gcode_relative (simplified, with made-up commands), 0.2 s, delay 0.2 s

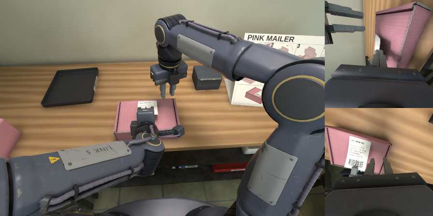R 466 -45 144, 1 2 -100, 36 -93 -1, 25. L 392 28 114, 87 2 -50, -50 0 -87, 0. Base. Camera 50 -4 540, 66 -4 -75, -5 -100 0

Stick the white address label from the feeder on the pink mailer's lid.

T1 G91 G1 X2.2 Y24.5 Z-20.8 A-0.8 B0.5 C1.5 S24.7
T2 G91 G1 X-2.2 Y0.5 Z-5.2 A0.0 B0.0 C0.0 S0.2
